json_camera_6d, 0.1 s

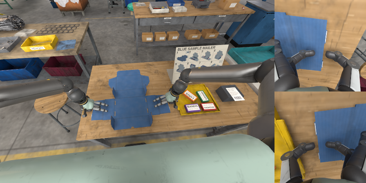R 234 96 783, -10 56 82, -99 3 -14, 26, tips 0 -23 127, 23 103 129, 0 21 130, -23 103 129. L -327 143 751, 8 55 83, -99 13 2, 26, tips 0 23 128, 23 -102 129, 0 -21 129, -23 -102 129. Base. Head -6 56. Camera 1483, 0 -56 -83
{"right": {"position": [0.234, 0.096, 0.783], "rotation": [0.106, 0.826, -0.554, -0.990, 0.034, -0.139], "gripper": 0.026, "thumb": [0.000, -0.023, 0.127], "index": [0.023, 0.103, 0.129], "middle": [0.000, 0.021, 0.130], "ring": [-0.023, 0.103, 0.129]}, "left": {"position": [-0.327, 0.143, 0.751], "rotation": [0.095, 0.825, -0.558, -0.992, 0.125, 0.017], "gripper": 0.026, "thumb": [0.000, 0.023, 0.128], "index": [0.023, -0.102, 0.129], "middle": [0.000, -0.021, 0.129], "ring": [-0.023, -0.102, 0.129]}, "base": [0.000, 0.000, 0.000], "head": [-0.105, 0.976]}

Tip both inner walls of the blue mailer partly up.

{"right": {"position": [0.226, 0.098, 0.785], "rotation": [0.107, 0.823, -0.557, -0.989, 0.031, -0.144], "gripper": 0.027, "thumb": [0.000, -0.023, 0.130], "index": [0.023, 0.103, 0.129], "middle": [0.000, 0.021, 0.131], "ring": [-0.023, 0.103, 0.129]}, "left": {"position": [-0.319, 0.144, 0.754], "rotation": [0.095, 0.823, -0.560, -0.992, 0.127, 0.020], "gripper": 0.027, "thumb": [0.000, 0.024, 0.130], "index": [0.023, -0.101, 0.130], "middle": [0.000, -0.021, 0.132], "ring": [-0.023, -0.101, 0.130]}, "base": [0.000, 0.000, 0.000], "head": [-0.103, 0.976]}
